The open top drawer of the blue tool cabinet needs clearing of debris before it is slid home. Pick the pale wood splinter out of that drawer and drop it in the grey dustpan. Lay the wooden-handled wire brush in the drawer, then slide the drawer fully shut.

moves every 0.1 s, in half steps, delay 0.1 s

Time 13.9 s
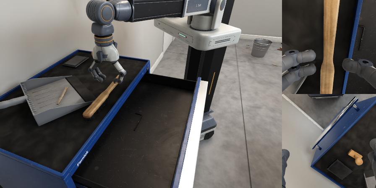C536 R463547503500600500541500409126t500425646i512574647m488574647e479495519 L469594393498600498594501465038t500528630i512473631m488473631e488534413

L500542498
L502532502
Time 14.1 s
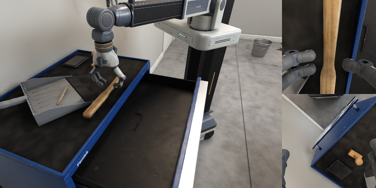C536 R463547503500600500541500409126t500425646i512574647m488574647e479495519 L469597393498600498594501465038t500528630i512473631m488473631e487536412

L502520502
L500508502
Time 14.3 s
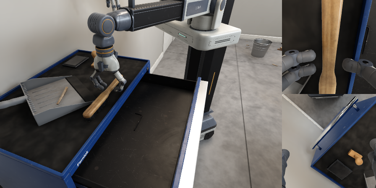C536 R463547503500600500541500409126t500425646i512574647m488574647e479495519 L469601393498600498594501465038t500528630i512473631m488473631e487540412

hold
hold
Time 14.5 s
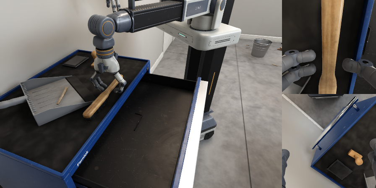C536 R463547503500600500541500409126t500425646i512574647m488574647e479495519 L469602393498600498594501465038t500528630i512473631m488473631e487540412

hold
Lt500494500i500505500m500505500
hold
Lt500495500i500505500m500506500
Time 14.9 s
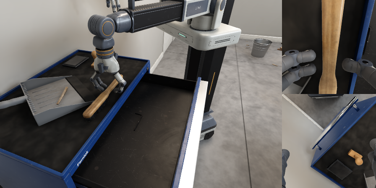C536 R463547503500600500541500409126t500425646i512574647m488574647e479495519 L469602393498600498594501465033t500525630i512475631m488475631e487540412

Li500505500m500506500
Li500505500m500506500
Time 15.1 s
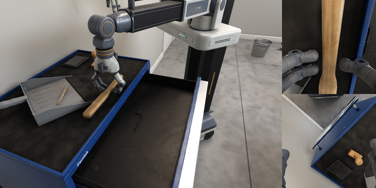C536 R463547503500600500541500409126t500425646i512574647m488574647e479495519 L469602393498600498594501465027t500522630i512478631m488479631e487540412

Lt500498500i500505500m500506500
Lt500497500i500505500m500506500
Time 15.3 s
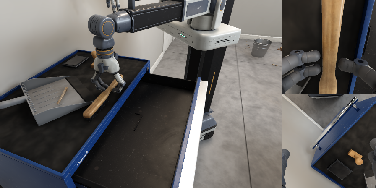C536 R463547503500600500541500409126t500425646i512574647m488574647e479495519 L469602393498600498594501465024t500522630i512480631m488482631e487540412

Lt500496500i500505500m500506500
Lt500496500i500505500m500506500
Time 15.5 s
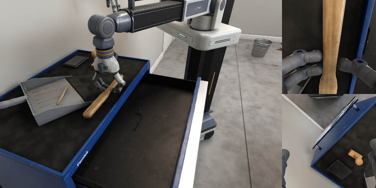C536 R463547503500600500541500409126t500425646i512574647m488574647e479495519 L469602393498600498594501465018t500520630i512484631m488486631e487540412

Lt500501499i500505499m500500499
Lt500498498i500502499m500503498
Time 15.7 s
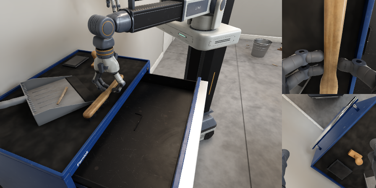C536 R463547503500600500541500409126t500425646i512574647m488574647e479495519 L469602393498600498594501465016t500519630i512486631m488487632e487540412

Lt500492496i500505497m500507496
Lt500487493i500508495m500510494
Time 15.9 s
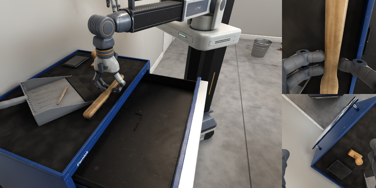C536 R463547503500600500541500409126t500425646i512574647m488574647e479495519 L469602393498600498594501465016t500520630i512487631m488487631e487540412

Lt500487493i500509495m500510494
L502496502t500487493i500510495m500512494
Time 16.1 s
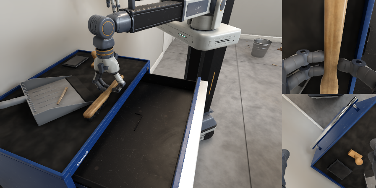C536 R463547503500600500541500409126t500425646i512574647m488574647e479495519 L469602393498600498594501465014t500518629i512487630m488488630e487541412

hold
hold
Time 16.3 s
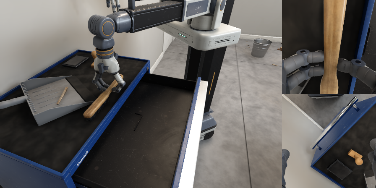C536 R463547503500600500541500409126t500425646i512574647m488574647e479495519 L469602393498600498594501465014t500518629i512487630m488488630e487541412

L504480502
L512466499
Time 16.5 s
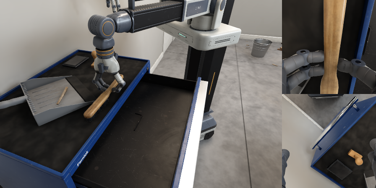C536 R463547503500600500541500409126t500425646i512574647m488574647e479495519 L469602393498600498594501465014t500518629i512487630m488488631e487541412

L535460489
L560464479
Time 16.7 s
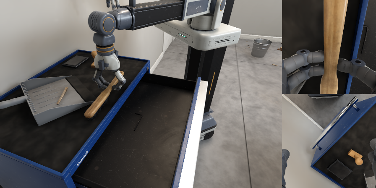C536 R463547503500600500541500409126t500425646i512574647m488574647e479495519 L470598392498600498594501465014t500518629i512487630m488488631e488538412

L588480468
L601500465
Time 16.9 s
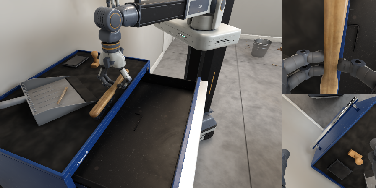C536 R463547503500600500541500409126t500425646i512574647m488574647e479495519 L479595388498600498594501465014t500518629i512487630m488488631e497535409

L607518463
L605530463
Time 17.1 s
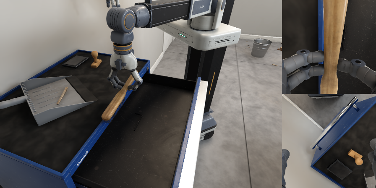C536 R463547503500600500541500409126t500425646i512574647m488574647e479495519 L488596386498600498594501465014t500518629i512487630m488488631e502535408

L599544463
L591556466
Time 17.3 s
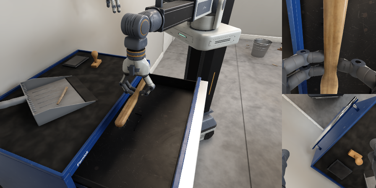C536 R463547503500600500541500409126t500425646i512574647m488574647e479495519 L498600382498600499594501465014t500518629i512487630m488488631e511538405

L578572473
L562584479
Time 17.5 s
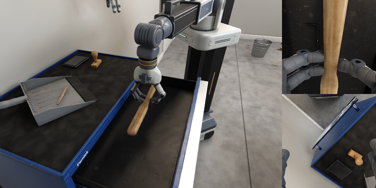C536 R463547503500600500541500409126t500425646i512574647m488574647e479495519 L507606378498600499594501465014t500518629i512487630m488488631e519543402

L541584486
L524574494
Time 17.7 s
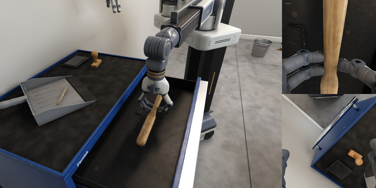C536 R463547503500600500541500409126t500425646i512574647m488574647e479495519 L513616376498600499594501465014t500518629i512487630m488488631e525550400

L510556499
L504540502
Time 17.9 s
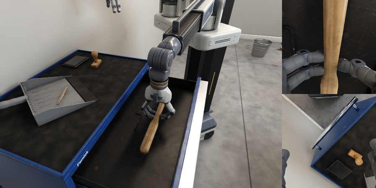C536 R463547502500600500541500409126t500425646i512574647m488574647e479495519 L515625375498600499594501465014t500518629i512487630m488488631e527560399

L502524502
L502512502
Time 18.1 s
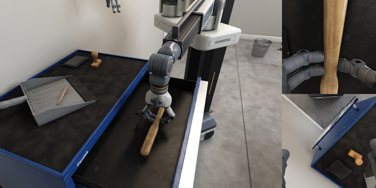C536 R463547502500600500541500409126t500425646i512574647m488574647e479495519 L515628375498600498594501465014t500518629i512487630m488488631e527563399

L500504502
hold
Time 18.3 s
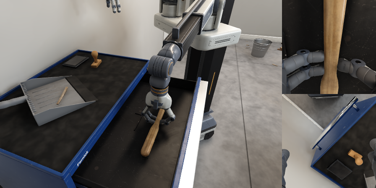C536 R463547503500600500541500409126t500425646i512574647m488574647e479495519 L515629375498600498594501465014t500518629i512487630m488488631e527563399

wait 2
Lt500493497i500505498m500506497
Lt500500501i500501500m500501500
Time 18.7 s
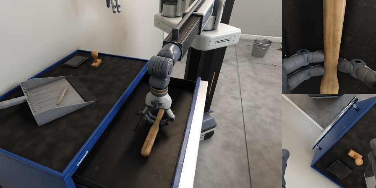C536 R463547503500600500541500409126t500425646i512574647m488574647e479495519 L515629375498600498594501465014t500518629i512487630m488488631e527563399

Lt500502500i500499500m500499500
Lt500502500i500497500m500497500
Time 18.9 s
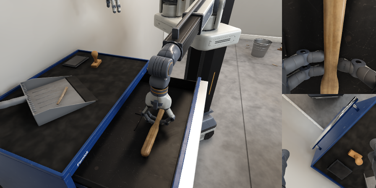C536 R463547503500600500541500409126t500425646i512574647m488574647e479495519 L515629375498600498594501465016t500520630i512487631m488487631e527563399

Lt500503499i500496499m500496499
Lt500507501i500492500m500490500
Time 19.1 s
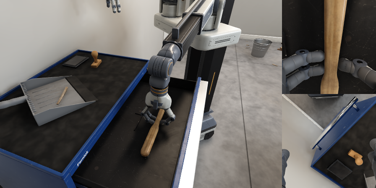C536 R463547503500600500541500409126t500425646i512574647m488574647e479495519 L515629375498600498594501465019t500521630i512485631m488486631e527563399

Lt500505500i500493500m500492500
Lt500501500
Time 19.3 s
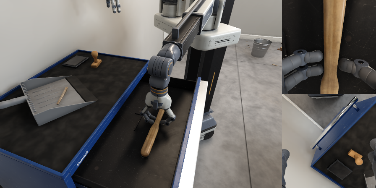C536 R463547503500600500541500409126t500425646i512574647m488574647e479495519 L515629375498600498594501465027t500525630i512481631m488481631e527563399

hold
Lt500498500
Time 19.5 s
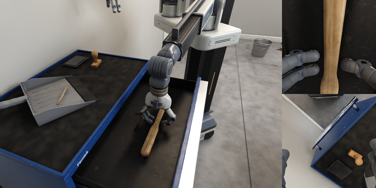C536 R463547503500600500541500409126t500425646i512574647m488574647e479495519 L515629375498600498594501465031t500526630i512478631m488478631e527563399

hold
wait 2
L502474502t500508500i500492500m500492500
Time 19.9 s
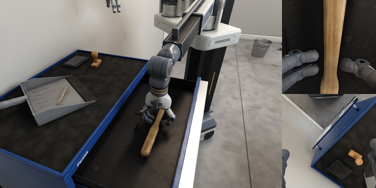C536 R463547503500600500541500409126t500425646i512574647m488574647e479495519 L515629375498600498594501465030t500524630i512477631m488477631e527563399

L506446499t500512505i500483509m500484509
L516416497t500517513i500478515m500478515
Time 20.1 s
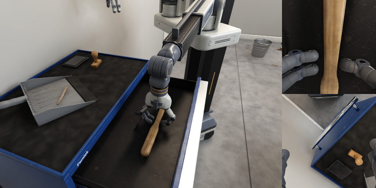C536 R463547502500600500541500409126t500425646i512574647m488574647e479495519 L515626375498600498594501465037t500528630i512474631m488473632e527560399

L528400494t500523514i500476513m500476513
L547400488502500500500t500522509m500484506
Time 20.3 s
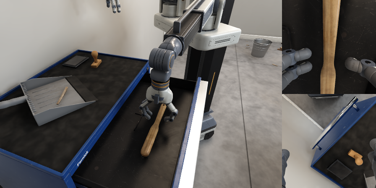C536 R463547503500600500541500409126t500425646i512574647m488574647e479495519 L516617375498600498594501465065t500539639i512458643m488458643e530552399

L567412480i500488502m500488502
L584430473t500507501
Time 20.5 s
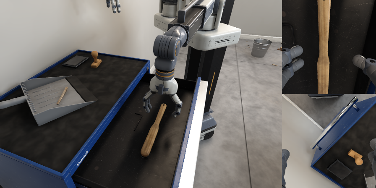C536 R463547503500600500541500409126t500425646i512574647m488574647e479495519 L522608373498600499594501465090t500554645i512447646m488447646e535544396

L594448468500500498500t500503500
L601466465
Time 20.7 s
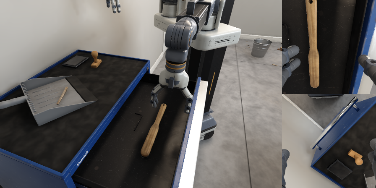C536 R463547503500600500541500409126t500425646i512574647m488574647e479495519 L530601370498600499594501465098t500558646i512443647m488443647e542539394

L605480465
L607492465
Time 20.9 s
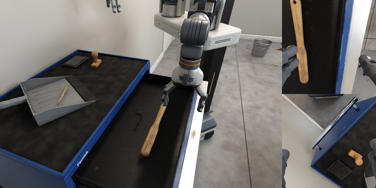C536 R463547503500600500541500409126t500425646i512574647m488574647e479495519 L538599367499600499594501465099t500558646i512442647m488442647e547538392

L607500465502500498500
L605512465
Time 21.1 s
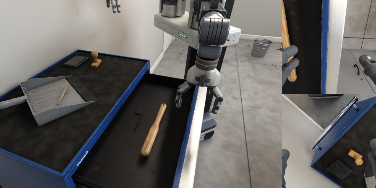C536 R463547503500600500541500409126t500425646i512574647m488574647e479495519 L551598362499600499594501465100t500559646i512442647m488442647e560538387

L602526467
L586550472
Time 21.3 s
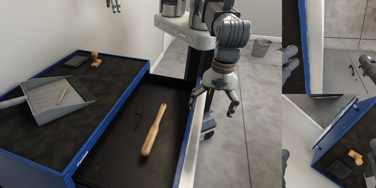C536 R463547503500600500541500409126t500425646i512574647m488574647e479495519 L559599360499600500594501465100t500559646i512442647m488442647e564538385

L567570480
L537578489
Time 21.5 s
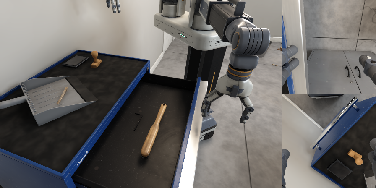C536 R463547503500600500541500409126t500425646i512574647m488574647e479495519 L569604356499600500594501465100t500559646i512442647m488442647e572542382

L514572497
L498554502500500498500
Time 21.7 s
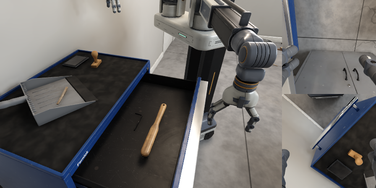C536 R463547502500600500541500409126t500425646i512574647m488574647e479495519 L573612355499600500594501465100t500559646i512442647m488442647e576550380

L495536506
L494518505
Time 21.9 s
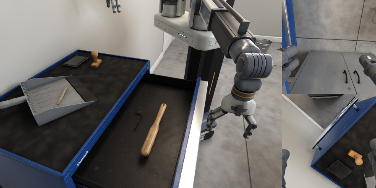C536 R463547502500600500541500409126t500425646i512574647m488574647e479495519 L573619355500600500594500465100t500559646i512442647m488442647e576555380

hold
hold
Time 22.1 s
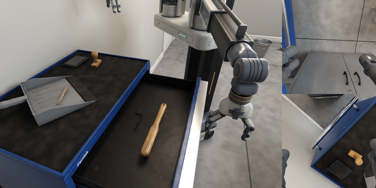C536 R463547502500600500541500409126t500425646i512574647m488574647e479495519 L573621355500600500594500465100t500559646i512442647m488442647e575557380

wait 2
L489496507
L475496512
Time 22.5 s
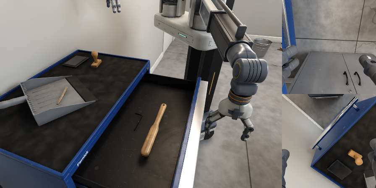C536 R463547502500600500541500409126t500425646i512574647m488574647e479495519 L573621355500600500594500465100t500559646i512442647m488442647e575557380

L461496517
L452496520
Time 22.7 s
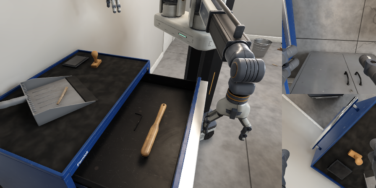C536 R463547502500600500541500409126t500425646i512574647m488574647e479495519 L570621356500600500594500465099t500559646i512443647m488443647e573557381

L434498528
L422498531500500500500i500495499m500495499
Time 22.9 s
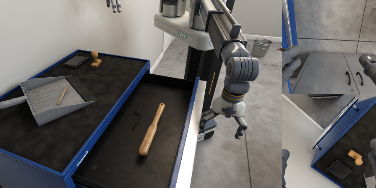C536 R464547502500600500541500409126t500425646i512574647m488574647e479495519 L567621357500600500594500465096t500559646i512446647m488446648e570557383

R500498504 L415498534i500494499
L407498536i500493499m500494498
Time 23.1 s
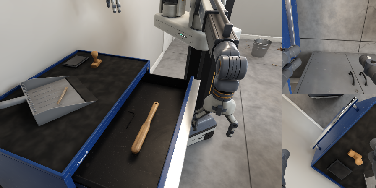C536 R463547503500600500541500409126t500425646i512574647m488574647e479495520 L558621361500600500594500465096t500559646i512446647m488445648e561557386

R500498502 L403498539m500493498
L401498539i500493498
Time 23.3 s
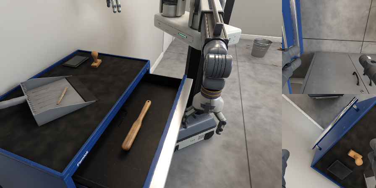C536 R464547503500600500541500409126t500425646i512574647m488574647e480495520 L549621364500600500594500465097t500559646i512445647m488445647e553557390

L401498539i500493498m500493498
L403496539
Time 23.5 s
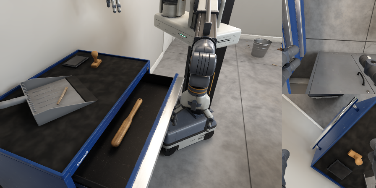C536 R463547502500600500541500409126t500425646i512574647m488574647e480495519 L542621367500600500594500465098t500559646i512443647m488444647e549557391

L409496536m500494499
L419496533m500494499
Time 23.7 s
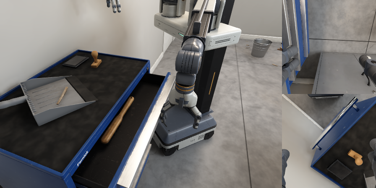C536 R463547502500600500541500409126t500425646i512574647m488574647e480495519 L533621370500600500594500465099t500559646i512442647m488443646e541557394

L428496528
L438496523
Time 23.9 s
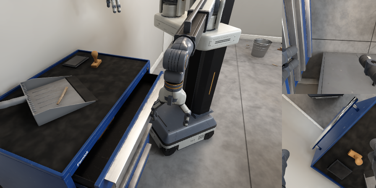C536 R463547502500600500541500409126t500425646i512574647m488574647e480495519 L525621373500600500594500465100t500559646i512441646m488441646e535557397

L448496521
L455496518m500496499
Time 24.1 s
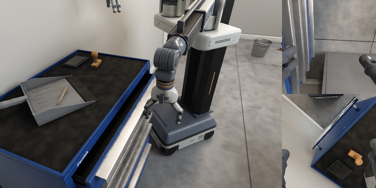C536 R463547503500600500541500409126t500425646i512574647m488574647e480495519 L517621376500600500594500465101t500559646i512441646m488441646e528557399

L463496515
L469496513i500497499m500497499
